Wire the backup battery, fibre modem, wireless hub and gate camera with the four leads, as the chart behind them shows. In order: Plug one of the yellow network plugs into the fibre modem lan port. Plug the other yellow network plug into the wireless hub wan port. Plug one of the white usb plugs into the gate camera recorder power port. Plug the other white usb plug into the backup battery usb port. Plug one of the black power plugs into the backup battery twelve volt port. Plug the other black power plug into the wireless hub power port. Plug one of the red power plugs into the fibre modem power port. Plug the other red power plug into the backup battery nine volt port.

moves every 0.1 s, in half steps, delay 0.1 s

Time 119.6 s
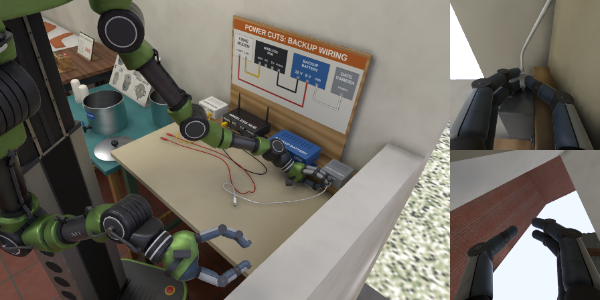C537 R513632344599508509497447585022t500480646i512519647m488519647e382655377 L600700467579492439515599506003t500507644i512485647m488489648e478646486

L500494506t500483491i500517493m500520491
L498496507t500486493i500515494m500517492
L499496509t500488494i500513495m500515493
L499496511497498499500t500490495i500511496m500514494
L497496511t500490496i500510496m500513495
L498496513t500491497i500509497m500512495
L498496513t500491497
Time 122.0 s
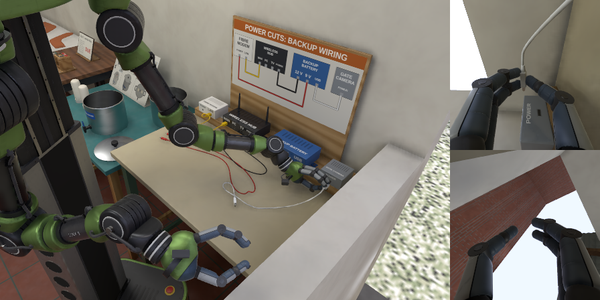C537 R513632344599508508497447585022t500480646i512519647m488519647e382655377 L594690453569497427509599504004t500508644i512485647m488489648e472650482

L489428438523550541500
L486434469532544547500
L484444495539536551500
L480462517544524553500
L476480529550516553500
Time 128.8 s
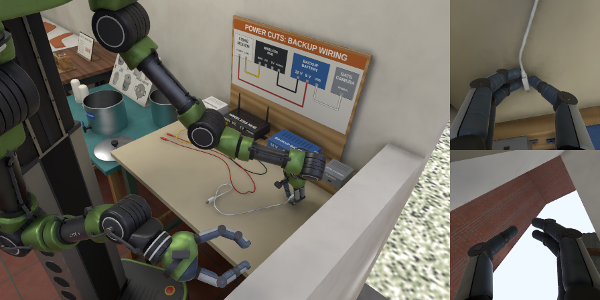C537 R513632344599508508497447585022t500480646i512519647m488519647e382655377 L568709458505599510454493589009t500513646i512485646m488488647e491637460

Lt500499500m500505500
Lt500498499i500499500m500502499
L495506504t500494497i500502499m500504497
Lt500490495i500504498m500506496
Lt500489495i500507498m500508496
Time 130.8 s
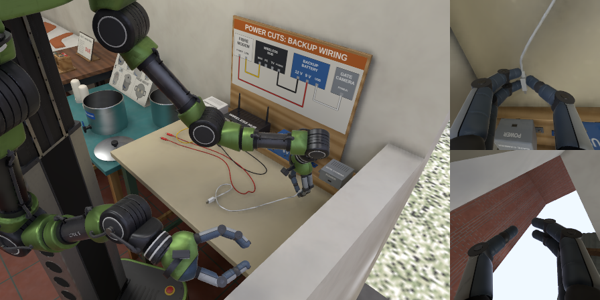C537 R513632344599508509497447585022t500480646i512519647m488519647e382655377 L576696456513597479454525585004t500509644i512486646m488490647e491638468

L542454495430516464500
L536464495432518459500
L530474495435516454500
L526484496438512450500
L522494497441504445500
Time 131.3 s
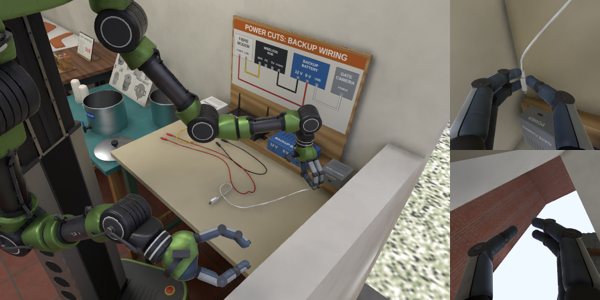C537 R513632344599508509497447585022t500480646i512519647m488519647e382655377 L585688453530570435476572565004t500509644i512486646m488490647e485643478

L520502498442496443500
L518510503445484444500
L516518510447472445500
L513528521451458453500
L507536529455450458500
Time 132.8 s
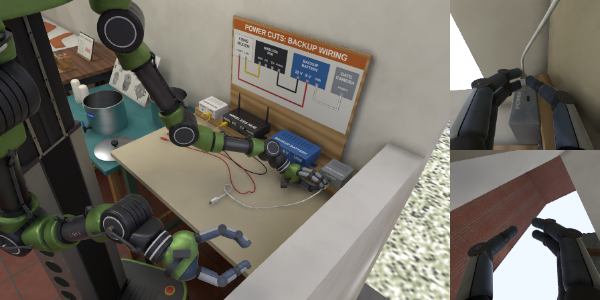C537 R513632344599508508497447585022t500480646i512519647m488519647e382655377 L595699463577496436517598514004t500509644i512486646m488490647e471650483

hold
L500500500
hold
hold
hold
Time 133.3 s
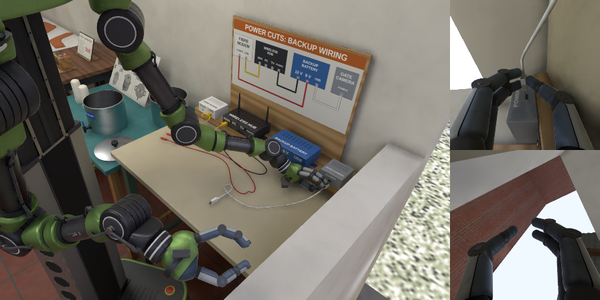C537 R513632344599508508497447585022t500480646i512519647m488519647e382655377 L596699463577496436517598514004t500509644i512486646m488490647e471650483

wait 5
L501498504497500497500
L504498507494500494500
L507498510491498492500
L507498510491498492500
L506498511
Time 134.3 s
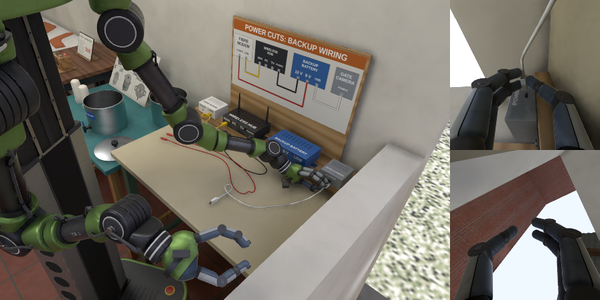C537 R513632344599508508497447585022t500480646i512519647m488519647e382655377 L597699464577490437520597510004t500509644i512486646m488490647e474649484

L505498509
L504498507
L504498507
L506498506496500495500
L507498508494500494500
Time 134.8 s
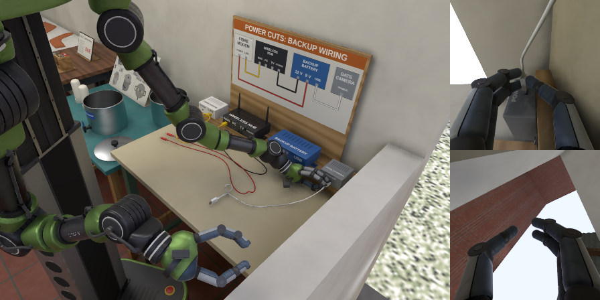C537 R513632344599507508497447585022t500480646i512519647m488519647e382655377 L598699465577489437521597509004t500509644i512486646m488490647e476648485

L509500510491500490500
L509500510491500490500
L507500508491500490500
hold
hold
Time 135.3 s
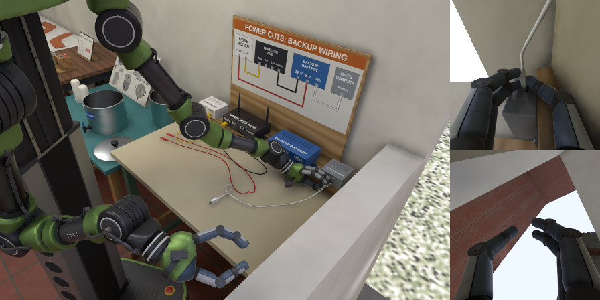C537 R513632344599507508497447585022t500480646i512519647m488519647e382655377 L600699467578487439522597508004t500509644i512485646m488489647e480646486

L494502502
hold
hold
hold
L496498499500504500500
L495494497509502508500
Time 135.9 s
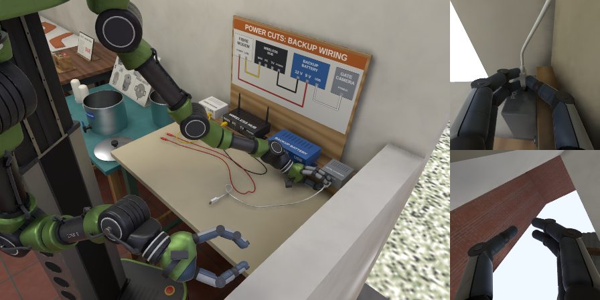C537 R513632344599507508497447585022t500480646i512519647m488519647e382656377 L600699466578489439521597509004t500508644i512485646m488489647e479646485

L492490494511502507500
L487486493
L481482487
L476480483499500496500
L471478476
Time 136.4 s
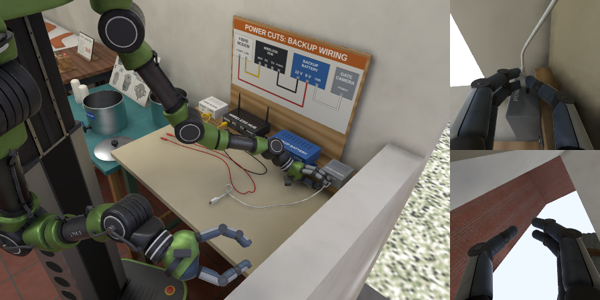C537 R513632344599508508497447585022t500480646i512519647m488519647e382656377 L598697465578494438518597513004t500509644i512485646m488489647e472650484

L474474471499502498500
L482460455508518499500
L492442442519534500500
L495436430531548505500
L492438427540554513500
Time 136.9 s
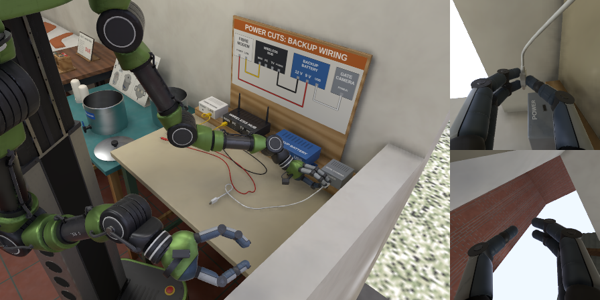C537 R513632344599508508497447585022t500480646i512519647m488519647e382655377 L594688453565503424520596520004t500509644i512485646m488489647e470651482

L488450435548554520500
L484462449552548525500
L483476466558538532500
L481486481562526537500
L482494495565514538500
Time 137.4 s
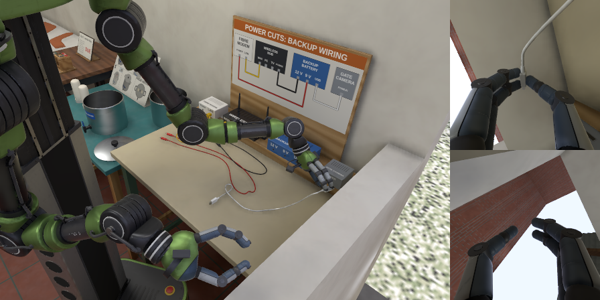C537 R513632344599508508497447585022t500480646i512519647m488519647e382655377 L591683444539539417513587547004t500509644i512486646m488489647e481646479

L483500507567504540500
L483504518567492540500
L481508525568484537500
L476514531568478535500
L471522534569476531500
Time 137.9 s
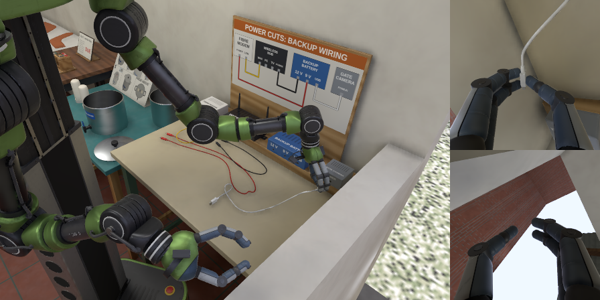C537 R513632344599508508497447585022t500480646i512519647m488519647e382655377 L587686448525581446489557581004t500509644i512486646m488489647e489640472

L461532535568474529500
L451548537569474526500
L436566537569478524500
L428582538564482524500
L431578533550490520500
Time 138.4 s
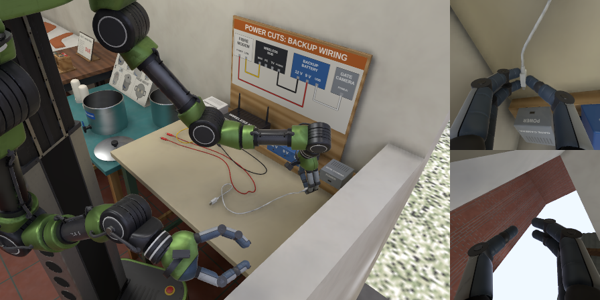C537 R513632344599508508497447585022t500480646i512519647m488519647e382655377 L577697457513599493468511594004t500509644i512486646m488489647e491638464

L445564524536494514500
L464548513
L482536508
L490524503505500503500
L496516501
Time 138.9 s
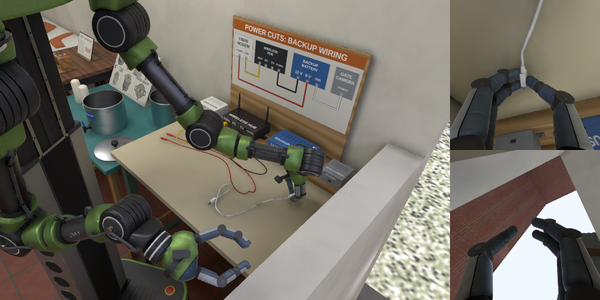C537 R513632344599508508497447585022t500480646i512519647m488519647e382655377 L570708460507599509465494594004t500509644i512486646m488489647e490638461

hold
L498504501t500493497i500505498m500508497
Lt500498499i500502499m500503499
Lt500501500i500499500m500499500
Lt500502500i500497500m500498500
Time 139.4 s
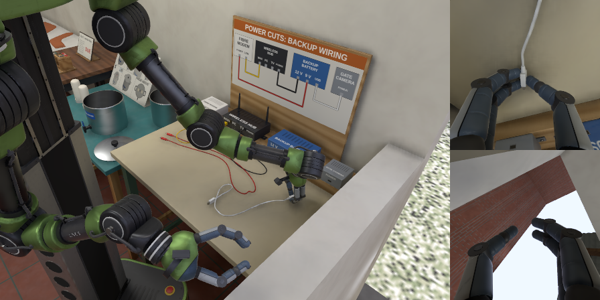C537 R513632344599508508497447585022t500480646i512519647m488519647e382655377 L569709460506599509465493593007t500510645i512485646m488488648e490638461

Lt500503500i500496501m500497500
Lt500504500i500495501m500496500
Lt500506501i500493501m500495500
Lt500505501i500492501m500496499
Lt500504501i500492501m500498499
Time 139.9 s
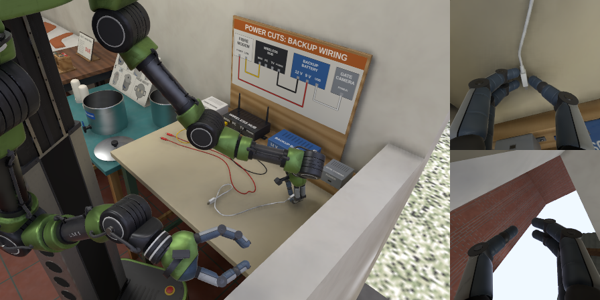C537 R513632344599508508497447585022t500480646i512519647m488519647e382655377 L570709460506599509465493594017t500516645i512481646m488483647e490638461

Li500493501
Li500494501
Lt500501500i500494502
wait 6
Li500495502
L497502499500496500500
L495502497499486498500
L494504495497476497500i500495502
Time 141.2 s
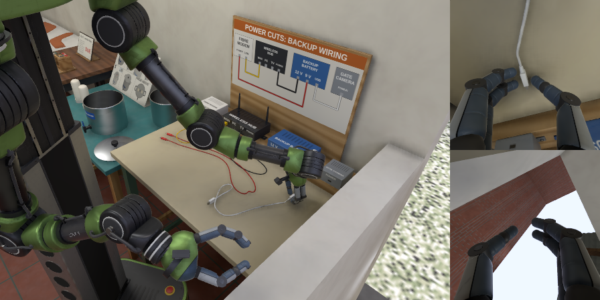C537 R513632344599508508497447585022t500480646i512519647m488519647e382655377 L569709460506599509464494593021t500518646i512479646m488482647e491637461

L492506494496470495500
L494506494496468495500
L492506494496468495500i500493503
L494506494498472494500i500492503
L494506495499480496500i500490503
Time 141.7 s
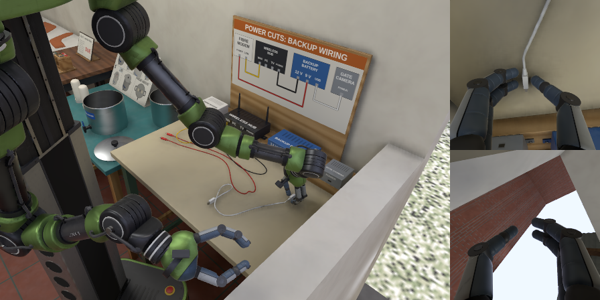C537 R513632344599508508497447585022t500480646i512519647m488519647e382655377 L569709459508599508446497584019t500518646i512482646m488482647e492636461

Li500489503
Lt500495500i500500502m500505500
Li500502501
Lt500495500i500502501m500505500
Lt500495500i500503501m500505500
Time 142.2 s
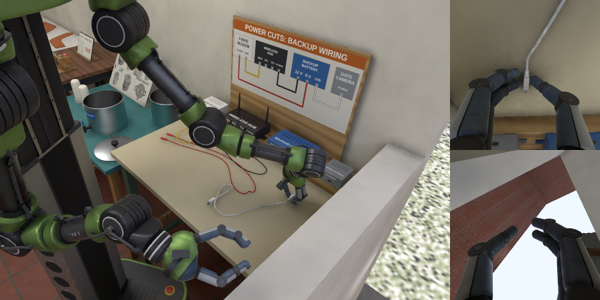C537 R513632344599508508497447585022t500480646i512519647m488519647e382655377 L569709459509599508441499580012t500515646i512484646m488486647e493636461

Lt500495500m500505500
Lt500495500i500503501m500505500
Lt500499500i500503501m500501500
Lt500498499i500499500m500502499
Lt500495497i500502499m500505498
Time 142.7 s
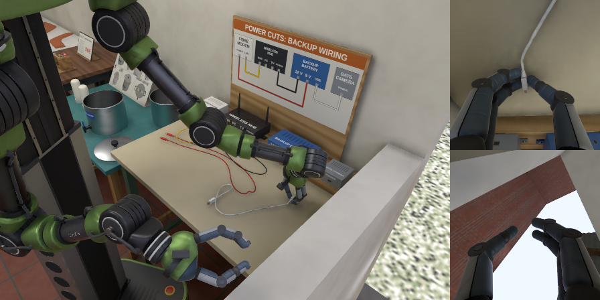C537 R513632344599507508497447585022t500480646i512519647m488519647e382655377 L569709458509599508441499580007t500511646i512486646m488489647e493636461

Lt500490496i500505498m500508497
Lt500488495i500508498m500510496
hold
hold
hold
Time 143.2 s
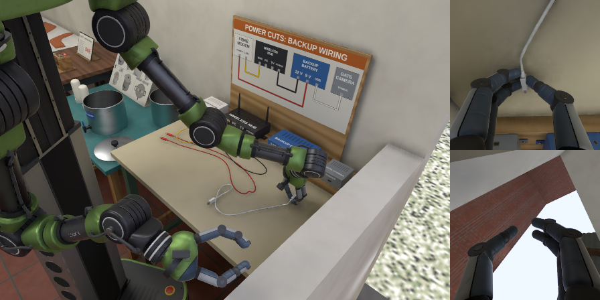C537 R513632344599508508497447585022t500480646i512519647m488519647e382655377 L569709458509599508441499580004t500509645i512486646m488489647e492636461

L495500504
L495496504
L495490504497500499500
L497482503494500495500
L497476503489500491500
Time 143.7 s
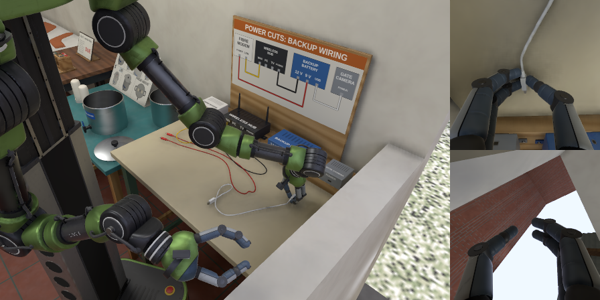C537 R513632344599508508497447585022t500480646i512519647m488519647e382656377 L568708459509599507441500580004t500509645i512486646m488489647e491637462

L501470502484502488500
L516458497474508485500
L539444492463514482500
L556434493455522477500
L562432497449526470500
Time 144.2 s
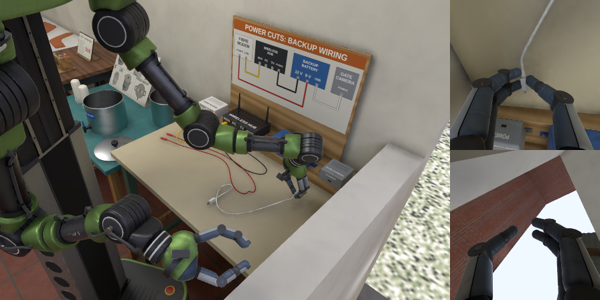C537 R513632344599508509497447585022t500480646i512519647m488519647e382655377 L574699457519597486447522582004t500509645i512486646m488489647e487641467

L558440505447526464500
L549450510447526458500
L540464514448522456500
L534476514449516451500
L525492513449510451500
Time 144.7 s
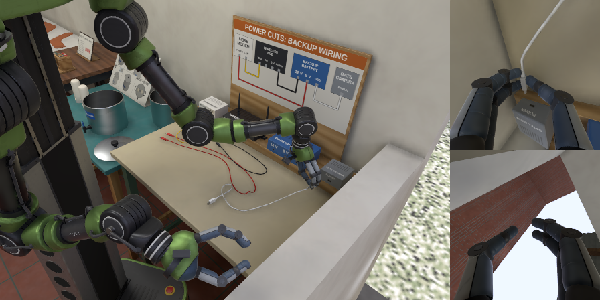C537 R513632344599508509497447585022t500480646i512519647m488519647e382655377 L585690458538577448473563573004t500509645i512486646m488489647e482645476

L518502509447504452500
L512508505447498452500
L509512501445492452500
L506516500446486454500
L507518502444480457500
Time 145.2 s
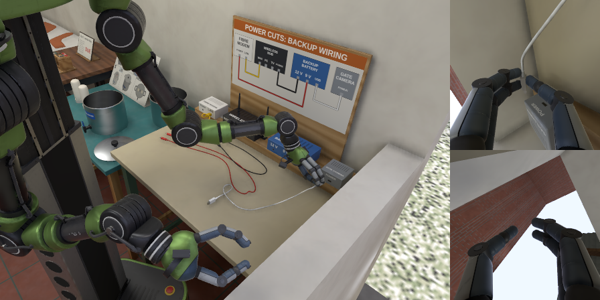C537 R513632344599508508497447585022t500480646i512519647m488519647e382655377 L589690458560532427501591541004t500509645i512486646m488489647e471650481

L509520503445474459500
L510522505448470462500
L511522507459470469500
L507524510471474480500
L510526512482484489500
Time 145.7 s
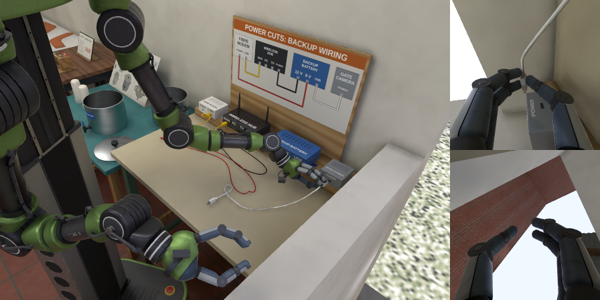C537 R513632344599508508497447585022t500480646i512519647m488519647e382655377 L592694459576495435518598513004t500509645i512486646m488489647e465653481

L511530513
L513530515497496499500
L513526515
L513518515
L510510512
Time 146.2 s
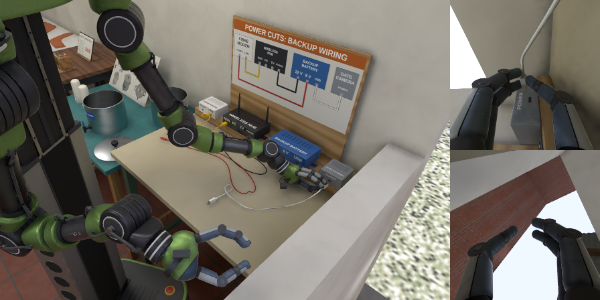C537 R513632344599508508497447585022t500480646i512519647m488519647e382655377 L595699462577493437519598512004t500509645i512486646m488489647e470651483

L507504508
L504500505
L501500504
hold
hold
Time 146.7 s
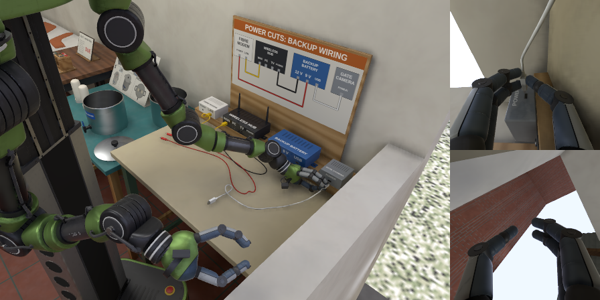C537 R513632344599508508497447585022t500480646i512519647m488519647e382655377 L596700464577493437518598512004t500509645i512486646m488489647e472650483

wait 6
L501496502496500501500
L506496505493502504500
L509496508493502504500
L509496508
L504498507
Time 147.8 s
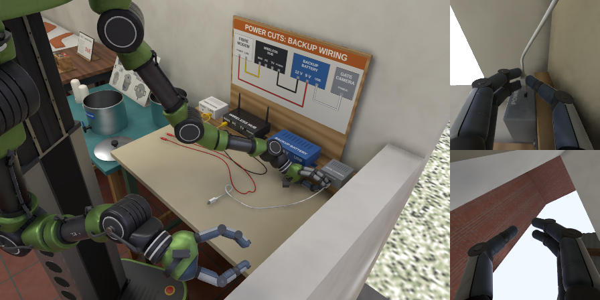C537 R513632344599508508497447585022t500480646i512519647m488519647e382655377 L597699465577492436516598508004t500509645i512486646m488489647e475648484

L502498506
L501498504
hold
hold
hold
hold
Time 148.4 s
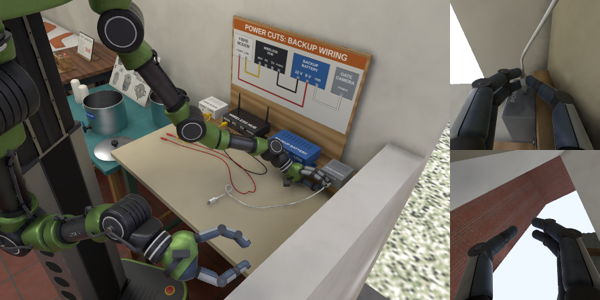C537 R513632344599508508497447585022t500480646i512519647m488519647e382655377 L598699465577493436516598508004t500509645i512486646m488489647e476648485

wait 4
L501496502
L501496504
L502496508
L505498509
L507498508
L507496510
hold
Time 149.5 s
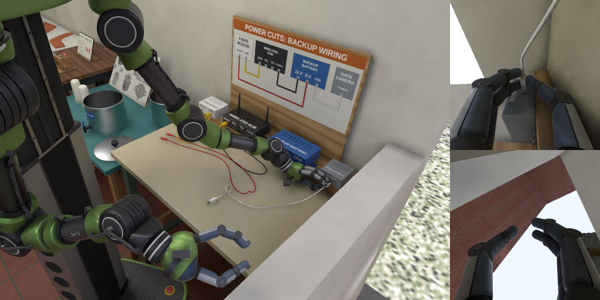C537 R513632344599507508497447585022t500480646i512519647m488519647e382655377 L598700466576493436516598508004t500508645i512486646m488489647e477647485

hold
L506496505
hold
hold
hold
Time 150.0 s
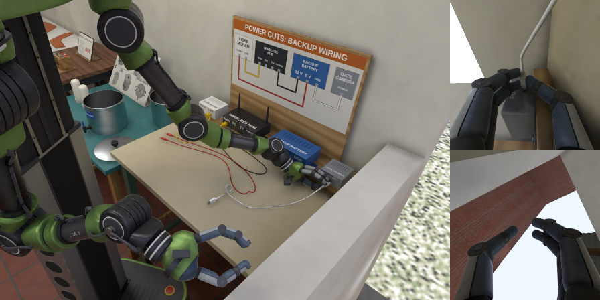C537 R513632344599508508497447585022t500480646i512519647m488519647e382656377 L598699466577493436516598508004t500508645i512486646m488489647e477647486

L500496500t500488494i500509496m500512495
L495498497t500484492i500513495m500515493
L491498497m500516493
L489498497t500484492
Lt500489495i500509497m500512495
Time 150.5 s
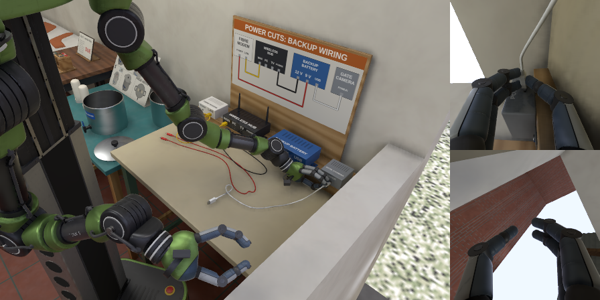C537 R514632344599508508497447585022t500480646i512519647m488519647e382655377 L598700466577493436516598508003t500508645i512486646m488489647e476648485

hold
hold
hold
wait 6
L497498499500494500500
L499498498500488500500
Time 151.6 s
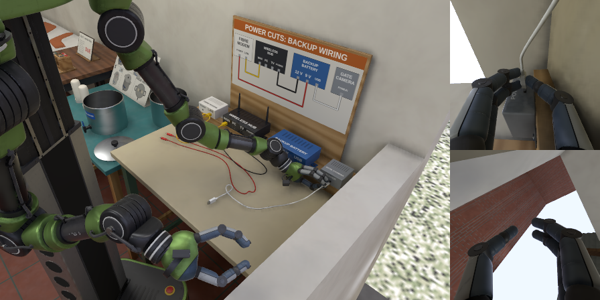C537 R513632344599508508497447585022t500480646i512519647m488519647e382655377 L597699466577493436516598508004t500508645i512486646m488489647e475648485

L500498500
L501498502
L501498504
L504498505
L504498507
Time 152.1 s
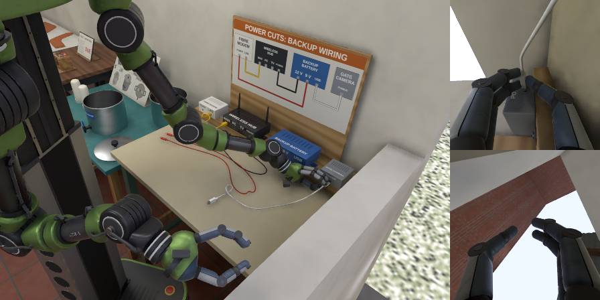C537 R513632344599508508497447585022t500480646i512519647m488519647e382655377 L598699466580493440516598509004t500508645i512486646m488489647e474649484

L504498505
L504498505i500510496
L506496506t500487493i500512495m500514494
Lt500485492i500513494m500516493
Lt500484492
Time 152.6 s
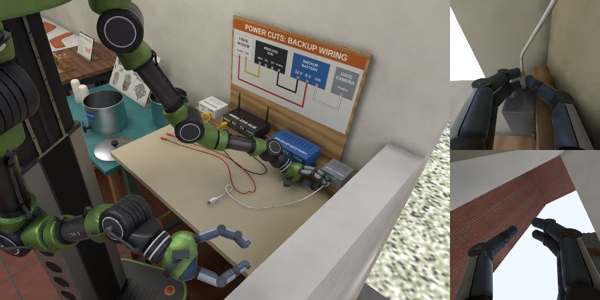C537 R513632344599507508497447585022t500480646i512519647m488519647e382655377 L598700467580493440516598509003t500508644i512486646m488489647e475648484

Li500513495
hold
hold
Lt500478487i500519491m500522489
Lt500476485i500521490m500524487
L507496508t500475485i500522490m500525487
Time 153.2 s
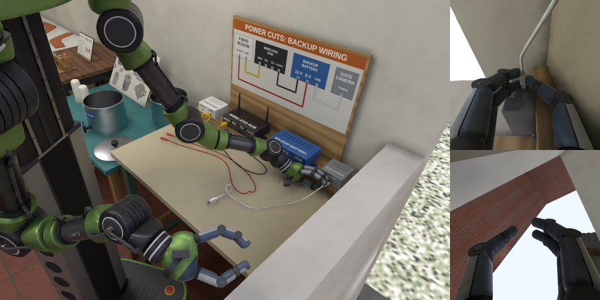C537 R513632344599508508497447585022t500480646i512519647m488519647e382656377 L598700467580493440516598509002t500507644i512486646m488489647e475648485

L509496510500496500500
L511496513
L513496515t500476486
L516496518
L519496519499496498500
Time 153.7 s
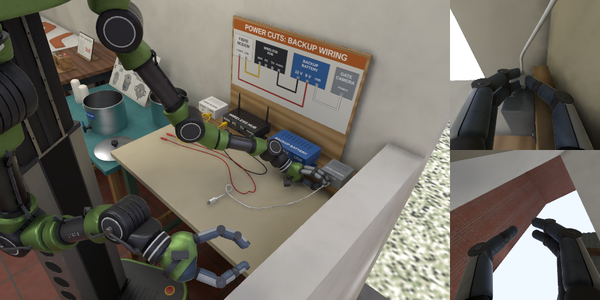C537 R513632343599507508497447585022t500480646i512519647m488519647e382656377 L599700467580493440515598510002t500507644i512486646m488489647e476648485

L519496521499494498500
L522496522
L519496521
hold
hold
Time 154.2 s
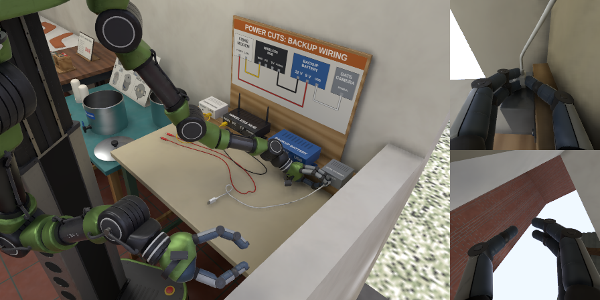C537 R513632343599507508497447585022t500480646i512519647m488519647e382656377 L599700468580493441516598510003t500507644i512486646m488489647e477647485

L509496510498498501500
L503496503
L500496500498500501500t500475485m500524488
L497496497
L495496497
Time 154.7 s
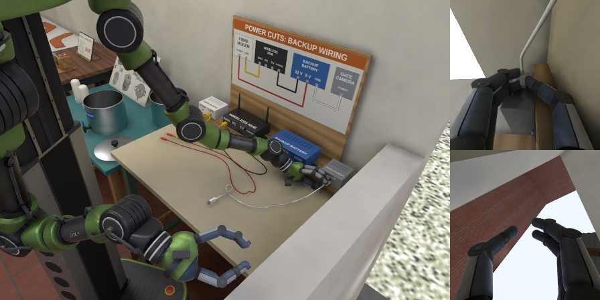C537 R514632344599508509497447585022t500480646i512519647m488519647e383656377 L599700468580493441516598509003t500507644i512486646m488489647e476648485

L495496497500500500500
hold
Lt500480489i500517493m500520491
L498496501
Lt500477487i500519492m500522490
Lt500475485i500521491m500524488
Lt500475484
hold
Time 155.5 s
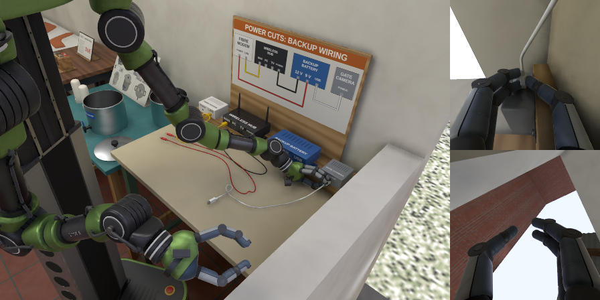C537 R513632344599508508497447585022t500480646i512519647m488519647e382655377 L599700468580493441515598509003t500507644i512486646m488489647e475648485

hold
L497496499t500487493i500511496m500512495
L497494499t500500501i500501500m500501500
L495494497t500501500i500499500m500499500
L494494495t500502500i500497500m500497500
Lt500502499i500496500m500496500
Lt500503499i500496500m500496500
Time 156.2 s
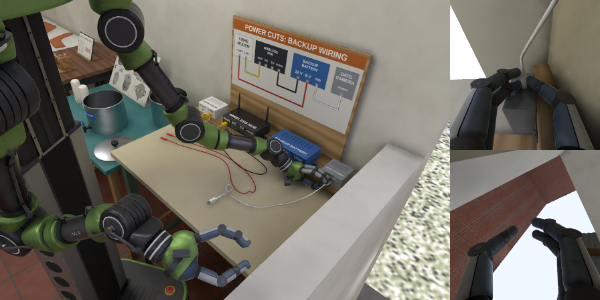C537 R513632344599508508497447585022t500480646i512519647m488519647e382655377 L599699467580493441515598509009t500512645i512484646m488487647e474649484

Li500499500
Li500502500m500498500
hold
hold
hold
hold
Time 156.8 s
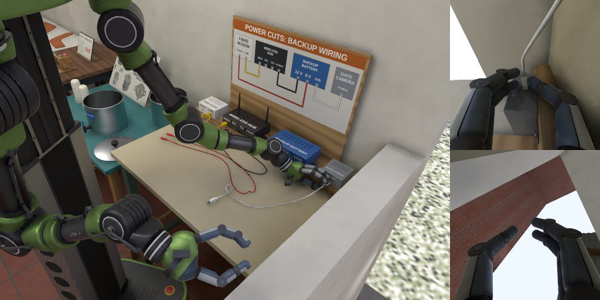C537 R513632344599508508497447585022t500480646i512519647m488519647e382655377 L599699467580493441515598509012t500513644i512484646m488484647e474649484

hold
Lt500501500
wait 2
L496502499
L495504497t500504501i500504500m500506499
hold
Li500504500m500506499
Lt500503501i500504500m500505500
Li500504500m500504500
Li500499500m500504500
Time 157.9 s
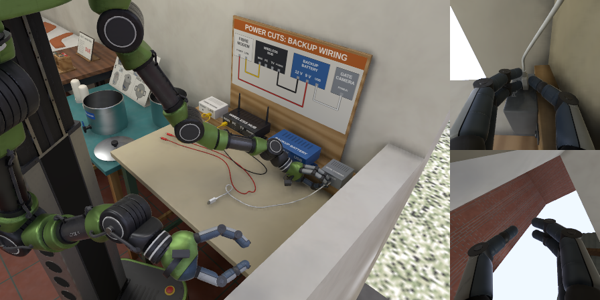C537 R513632344599508508497447585022t500480646i512519647m488519647e382655377 L599699467580493441516598510008t500514645i512488647m488491647e474649484

Lt500501501i500501500m500501500
Lt500494498i500506498m500505498
L496504499t500486494i500512495m500511494
Lt500481490i500516492m500516491
Lt500482491i500516493m500517492
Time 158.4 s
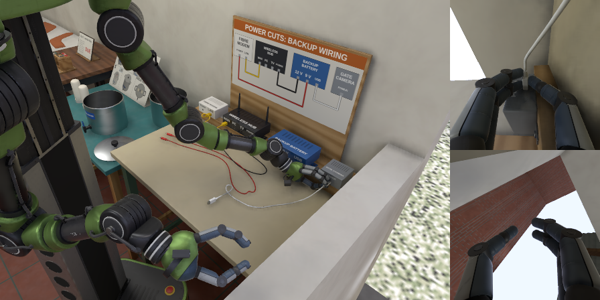C537 R513632344599508508497447585022t500480646i512519647m488519647e382656377 L599699467580493441515598510003t500511644i512491646m488492646e474649484

hold
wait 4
Lt500478487i500520490m500521489
Lt500476486i500521489m500522488
L498502501
L501502504
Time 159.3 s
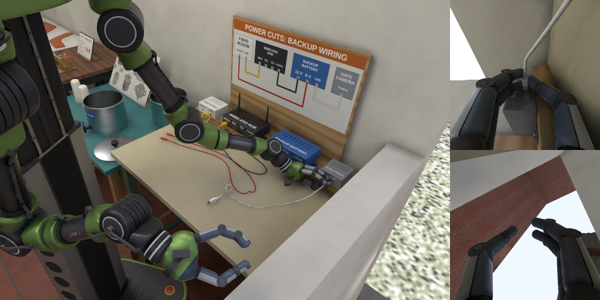C537 R513632344599508508497447585022t500480646i512519647m488519647e382655377 L599699467580494441515598510002t500511644i512491646m488492646e474649484

L502502508497498499500
L506502511
L508502512499496498500
L511502513
L514500517
